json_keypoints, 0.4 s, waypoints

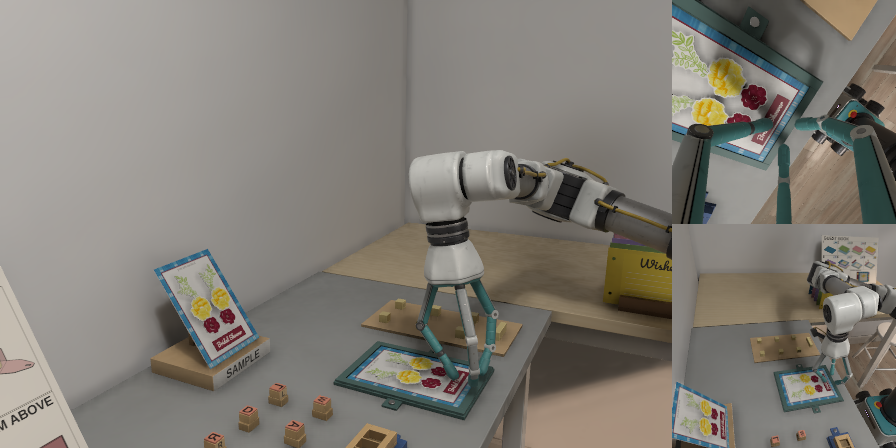R 531 49 31, -19 -1 -98, -98 -8 19, 32, tips 0 -23 200, 19 11 199, -19 11 199. Base. Camera 244 818 464, 55 -80 -24, -83 -56 -1
{"arm": {"points": [553.5, 49.9, 148.8, 556.4, 50.7, 26.1, 505.9, 46.4, 35.7], "thumb": [0.0, -22.5, 199.8], "index": [19.2, 11.1, 199.5], "middle": [-19.1, 10.9, 199.3]}, "base": [0.0, 0.0, 0.000]}

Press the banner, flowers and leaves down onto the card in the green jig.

{"arm": {"points": [554.0, 50.1, 142.2, 554.4, 50.7, 19.5, 503.9, 46.4, 30.2], "thumb": [0.0, -22.4, 199.0], "index": [19.6, 11.2, 199.6], "middle": [-19.4, 11.0, 199.4]}, "base": [0.1, 0.1, 0.000]}
